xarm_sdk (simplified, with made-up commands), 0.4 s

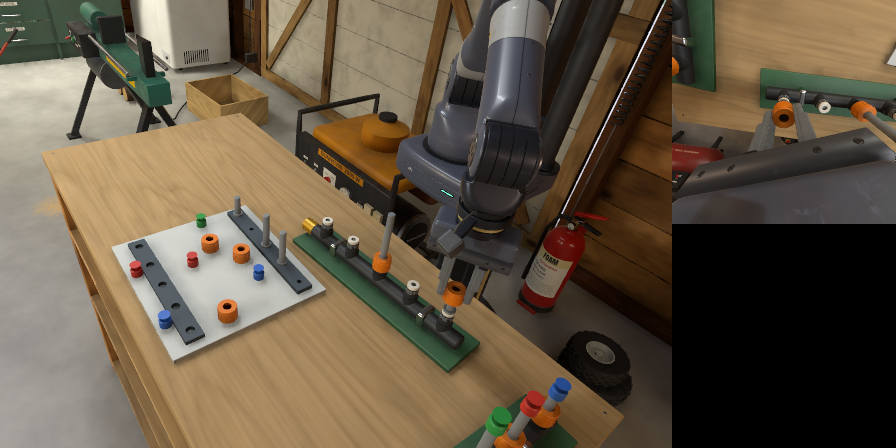R 463 339 113, -1 -1 -100, 48 -88 0, 28. Base. Camera 928 588 577, -53 -60 -60, -79 60 10
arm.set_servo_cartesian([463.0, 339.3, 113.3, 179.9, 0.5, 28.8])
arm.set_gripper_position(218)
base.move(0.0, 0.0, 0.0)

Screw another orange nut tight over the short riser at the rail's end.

arm.set_servo_cartesian([462.5, 338.5, 106.7, 179.9, 0.5, 28.8])
arm.set_gripper_position(0)
